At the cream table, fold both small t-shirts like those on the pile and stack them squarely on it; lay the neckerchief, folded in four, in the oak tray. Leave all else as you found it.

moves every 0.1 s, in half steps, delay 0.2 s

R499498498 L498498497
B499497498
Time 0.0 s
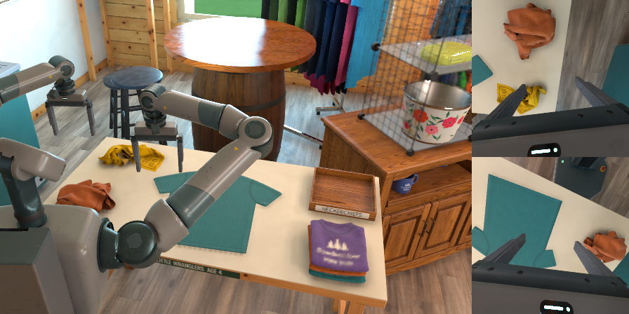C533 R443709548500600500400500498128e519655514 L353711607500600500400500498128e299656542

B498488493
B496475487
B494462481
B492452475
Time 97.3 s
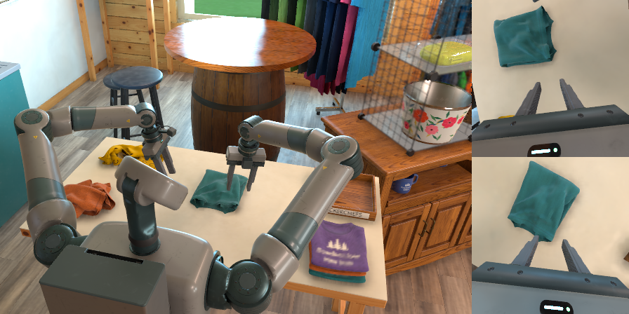C533 R510737561486598510598513517062e578658494 L447735572525597502478508403050e352664535

R501500484510456500500 L525512486504500499500
R496502485510456497500 L526512485
R495504486511456494500 L526512485
R493508488511456494500 L526512485502500499500
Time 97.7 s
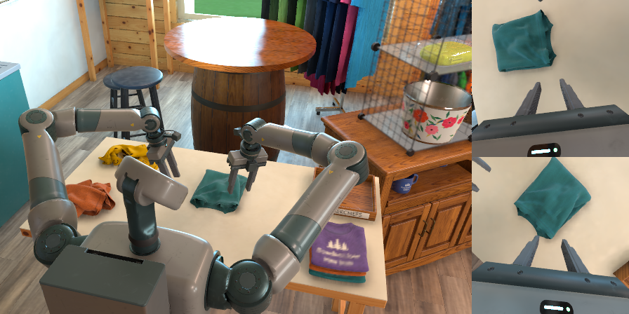C533 R510737558483598511590511543059e582661492 L451737569525597503478509403050e355665537

R493510488512458496496e506510501 L526514485502500499500
R491514489512458496500 L526516485
R490514487512458496500 L527516486503500500500
R489518489512456496500 L527516486504500499500
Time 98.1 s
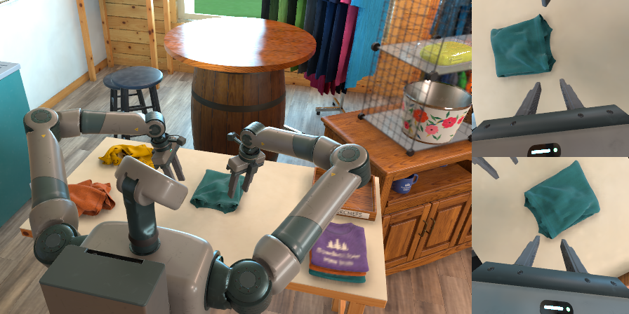C533 R509739557483598514575504566055e584663492 L456740567526597505478510403050e358665538

R487520490512456496497 L529516485
R485522491511456494500 L529518485
R484522492511456494500 L529518485502500499500
R482522493512458496500 L529518485e527500509
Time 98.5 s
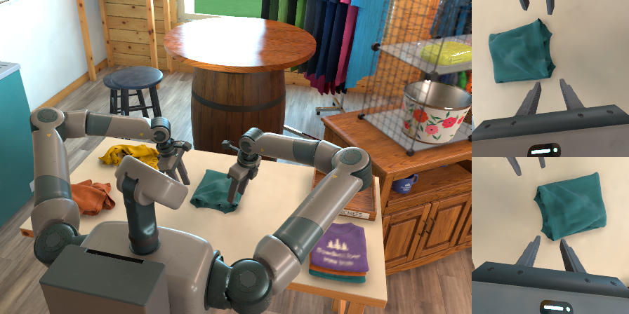C533 R507742555482597516555497583052e585665491 L461743565526596506478512403050e362665540

R482522493512458496500 L529518485504500499500
R484518495510464497500 L525514486
R486516495508472497497 L520510490
R490508497504484499497e496504505 L511506494
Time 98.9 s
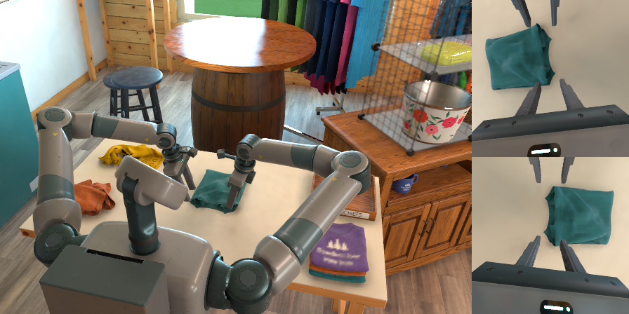C533 R504747554480596518532489594052e585669493 L466747563526596508478514403050e366665541

hold
hold
hold
hold
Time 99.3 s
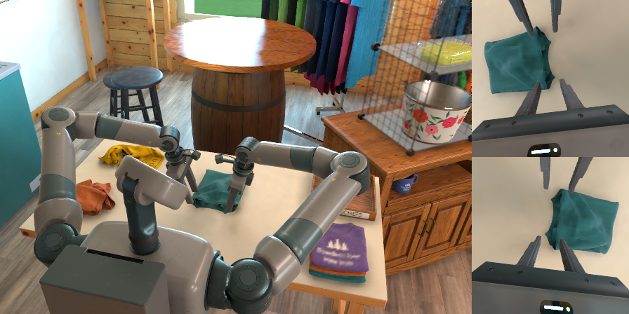C533 R502748554479596518522486597049e585670493 L468748562526596508478514403050e369665542

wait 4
L497498500
R499500498
hold
hold
hold
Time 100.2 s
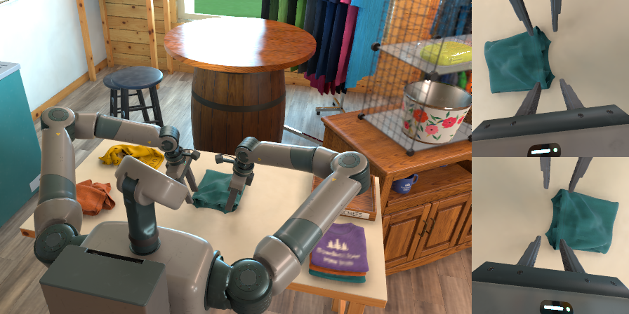C533 R502748554479596518522486597049e585670493 L468748562526596508478514404050e368665542

R500502510500500500503 L506504508500500500503
R502506522500500500505 L511510517497502500500
R504512528 L514516522
R504518525497502500500 L513520523
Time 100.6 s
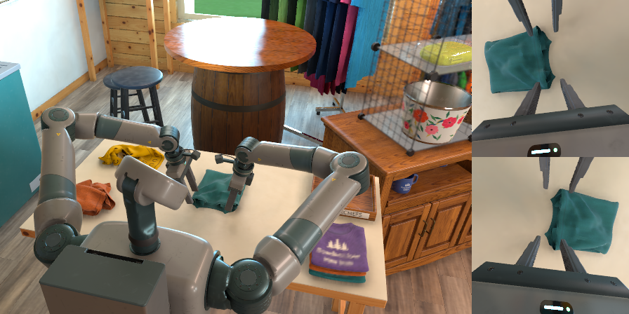C533 R502749555479596518522486597054e585670494 L468748563526596508478514404053e369665542

R502520516 L509520515
R502520509 L505522509500500500500
R500522503 L501524502500500500503
R500526500 L500526500
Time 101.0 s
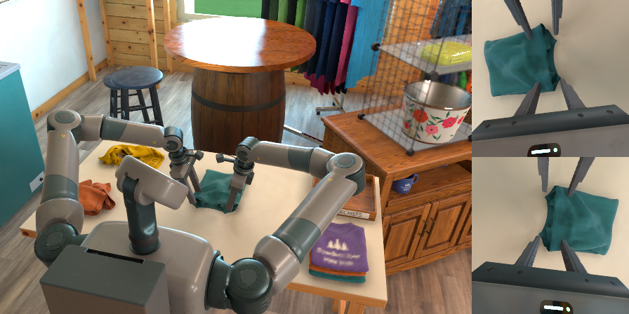C533 R503752559479596517523488597054e583673496 L471752567526596506477513403053e371669544

R499520498 L502518499
hold
hold
hold
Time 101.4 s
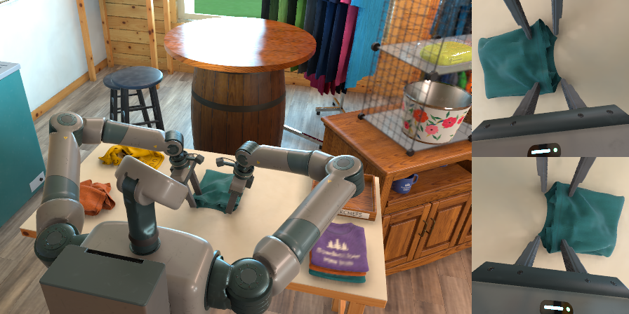C533 R503756560480596517523488597054e583675497 L471756567526596506477512403056e372671545

L499498498
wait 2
R499500498 L499500498
R499502498 L500502500
R499506498 L502504499
R500506500 L502506499
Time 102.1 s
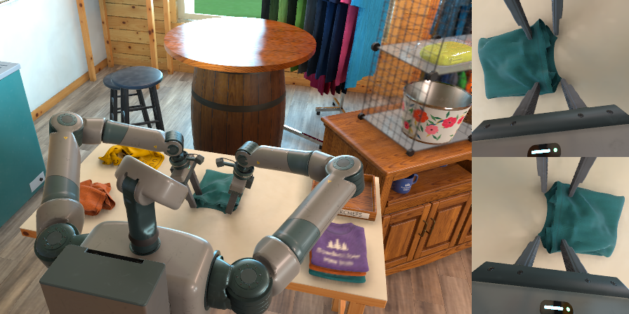C533 R503756560480596517523488597054e583675497 L471756567526596506477513403056e372671545

R498506501 L502506499
R497506500 L502506499
R498506501501500502495 L503506500500502500493
R500504503 L502506503
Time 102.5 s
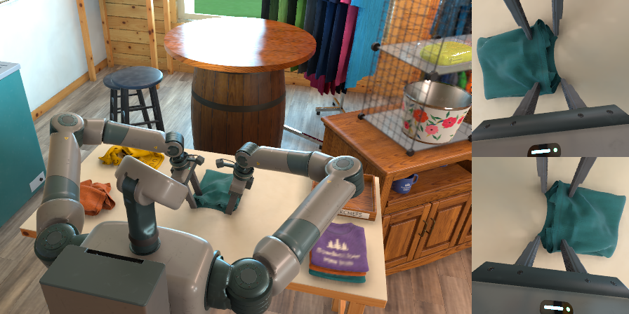C533 R503757560480596517523488597054e583676497 L471757567526596506477513403056e372672545

R502504506503500500491 L502504506502500499494
R501504507504500499500 L502504509
R501504507504500499490 L502504509506500498490
R502504509506500498490 L502504509506500498490
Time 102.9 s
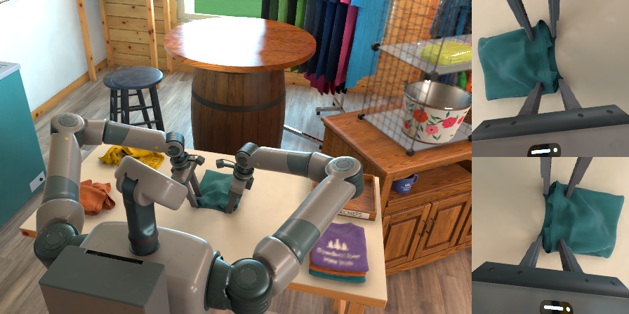C533 R503758560479596518523487596043e583676497 L471758568526596506476513404043e373673545

R503504508506500498496 L501504507506500498496
R502504509506500498500 L502504509507500499500
R502504509507500499493 L502504509509500498493
R502504509509500498500 L503504510510500497500
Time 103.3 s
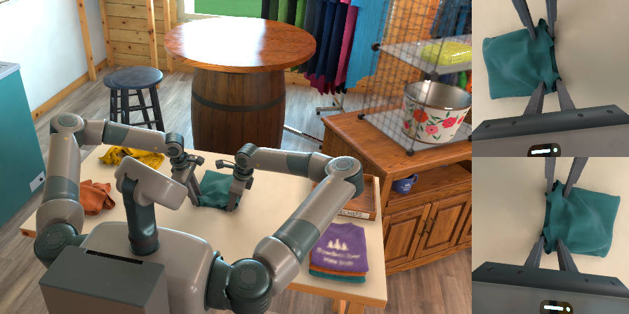C533 R503758561480596521523484596032e583676497 L472758569527596509477516404030e373673545

R502504506510500497494 L502504509510500497494
R503504508510500497500 L502504509510500497500
R503504508510500497491 L501502507510500497491
R502504509512500499500 L502504509510498497491
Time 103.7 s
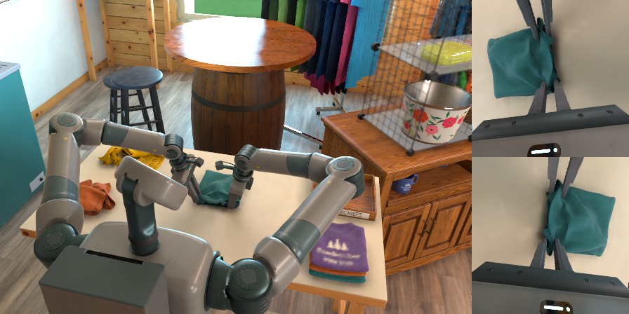C533 R503758563481595526522478595018e583676497 L472758571529595515477522405018e372672545

R502504506509500498495 L501504507509500498495
R502504503506500498495 L501504504507500499495
L500504503503500500500
hold
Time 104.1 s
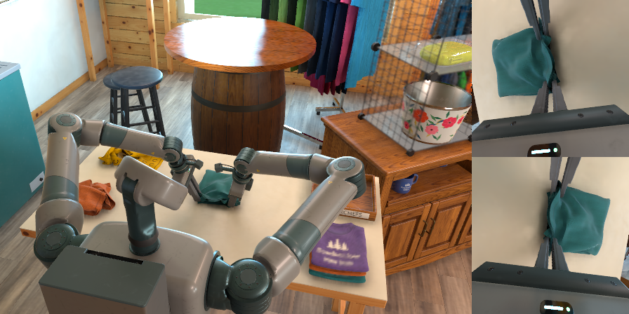C533 R504757565482593533522471593007e584676496 L473757572530593520477528407007e371672545

L498506501
hold
hold
L499506498
hold
R502504499
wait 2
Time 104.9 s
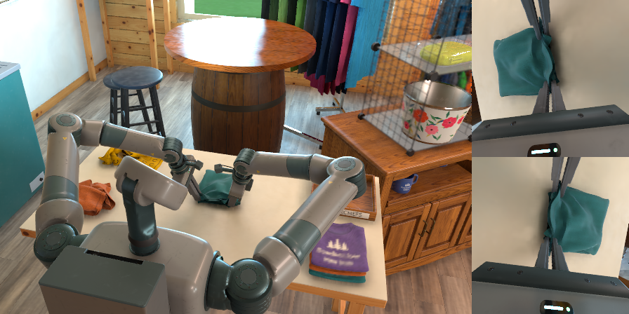C533 R504757565483593534522470593007e584676496 L473757572531593522478529407007e371672545

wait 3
R501496502497502500500 L498498501498500501500
R502486503496502501500 L500488503497500502500
R502472506494502502500 L501472504495498504500
R502460506494500502500 L501458507494498502500
R502450509494500502500 L502448506494500502500
